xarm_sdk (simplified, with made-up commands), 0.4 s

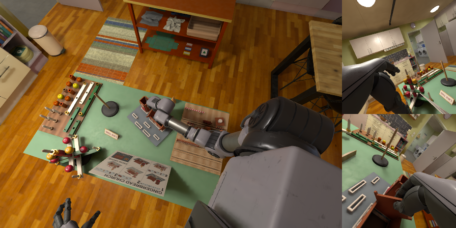R 484 -301 134, 5 0 -100, 98 -17 5, 1, tips 15 39 124, 21 55 126, 5 55 125, -12 43 55, -28 40 51. L 394 238 394, 50 -28 -82, -87 -9 -49, 96, tips 15 12 123, 26 -105 124, 5 -106 125, -16 -106 122, -40 -102 103. Base. Head -59 69. Camera 189 -48 1001, 19 -31 -93, -85 -52 0
right.set_servo_cartesian([484.5, -301.4, 134.2, 176.9, -0.5, 79.9])
right.set_gripper_position(10)
right.move_thumb(14.9, 38.9, 124.1)
right.move_index(21.1, 55.2, 125.8)
right.move_middle(5.0, 54.9, 124.9)
right.move_ring(-11.8, 42.9, 55.5)
right.move_little(-27.7, 39.9, 51.1)
left.set_servo_cartesian([394.2, 237.6, 393.8, -149.2, -16.6, -93.7])
left.set_gripper_position(850)
left.move_thumb(15.0, 12.0, 123.1)
left.move_index(25.9, -105.4, 124.4)
left.move_middle(5.0, -106.2, 125.3)
left.move_ring(-16.1, -106.3, 121.7)
left.move_little(-39.7, -102.0, 103.2)
base.move(0.0, 0.0, 0.0)
head.move(-58.6, 68.8)

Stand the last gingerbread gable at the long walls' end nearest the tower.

right.set_servo_cartesian([483.7, -300.7, 127.6, 176.9, -0.5, 79.9])
right.set_gripper_position(0)
right.move_thumb(17.9, 54.9, 118.1)
right.move_index(20.1, 44.2, 121.8)
right.move_middle(5.0, 48.3, 121.5)
right.move_ring(-11.6, 42.5, 55.8)
right.move_little(-27.4, 39.5, 51.4)
left.set_servo_cartesian([394.3, 237.6, 394.1, -149.2, -16.6, -93.7])
base.move(0.0, 0.1, 0.0)
head.move(-58.5, 68.8)
